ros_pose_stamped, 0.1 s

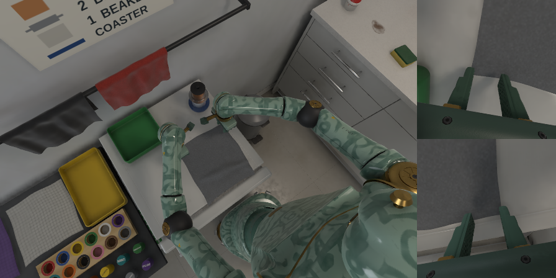R 550 -58 885, -1 -1 -100, 100 0 -1, 36. L 562 159 887, 0 -1 -100, -100 0 0, 35. Base. Camera 299 198 1795, 25 -18 -95, -57 -82 0
right_pose: {position: {x: 0.5503, y: -0.0585, z: 0.8854}, orientation: {x: -0.709, y: -0.706, z: 0.006, w: 0.001}}
right_gripper: {position: 0.0360}
left_pose: {position: {x: 0.5622, y: 0.1594, z: 0.8872}, orientation: {x: 0.707, y: -0.707, z: 0.001, w: 0.003}}
left_gripper: {position: 0.0346}
base: {forward: 0.0000, left: 0.0000, turn_left: 0.000}

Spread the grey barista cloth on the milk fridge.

right_pose: {position: {x: 0.5492, y: -0.0596, z: 0.8778}, orientation: {x: -0.708, y: -0.706, z: 0.005, w: 0.000}}
left_pose: {position: {x: 0.5618, y: 0.1625, z: 0.8786}, orientation: {x: 0.707, y: -0.707, z: 0.002, w: 0.003}}
